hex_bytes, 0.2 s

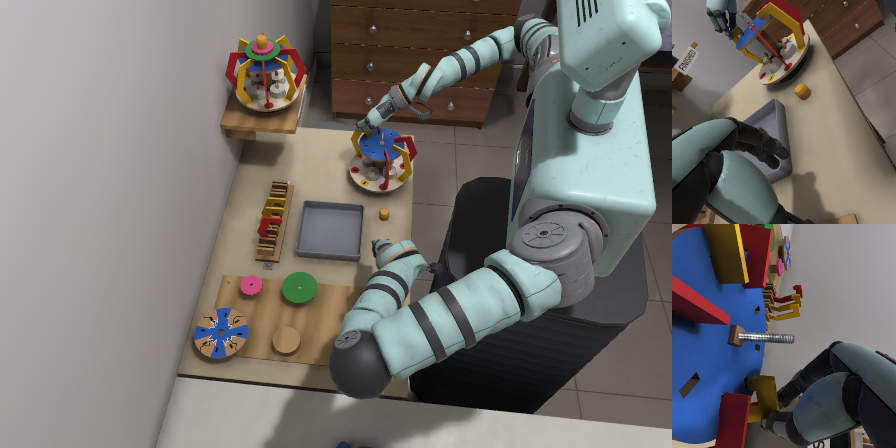R 58 933 980, -57 74 35, -63 -12 -77, 0, tips 12 31 104, 14 44 106, 4 35 56. L 106 992 591, 0 100 0, 27 0 -96, 65, tips 13 0 105, 18 -78 106, 4 -78 105. Base. Camera 1082, 0 81 58, 100 0 0

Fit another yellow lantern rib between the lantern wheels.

80480F7FB800800800FFF800800800800800800800800800800800800800800800317800800800800800800800800800800800800
